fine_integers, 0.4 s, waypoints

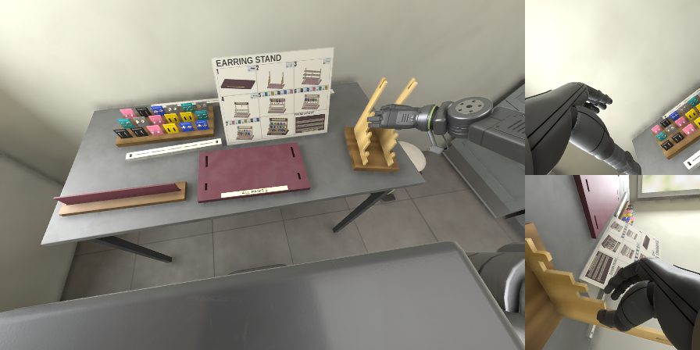R 512 -427 917, 71 -9 -70, 17 98 5, 22, tips 13 22 104, 20 57 105, 5 56 105, -8 33 55, -18 32 50. L 427 398 1206, 42 0 -91, -91 0 -42, 81, tips 13 10 103, 18 -89 104, 3 -90 105, -11 -90 102, -24 -88 86. Base. Camera 119 -10 1348, 51 -7 -86, -14 -99 0
51162,-42704,91713,2266,23402,-259,2212,1254,2190,10436,1988,5681,10520,516,5642,10537,-840,3337,5503,-1785,3244,4969,42708,39811,120574,-19766,19799,-4335,8060,1263,1036,10330,1773,-8906,10425,336,-8956,10524,-1055,-9011,10210,-2368,-8789,8573,0,0,0

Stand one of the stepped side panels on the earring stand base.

53708,-42490,89404,2238,23504,-354,2186,1275,2236,10467,1986,5650,10531,514,5659,10543,-853,3415,5546,-1765,3243,4960,42694,39809,120579,-19768,19797,-4350,8060,1263,1036,10329,1773,-8906,10425,336,-8956,10524,-1055,-9011,10210,-2368,-8789,8573,9,4,0
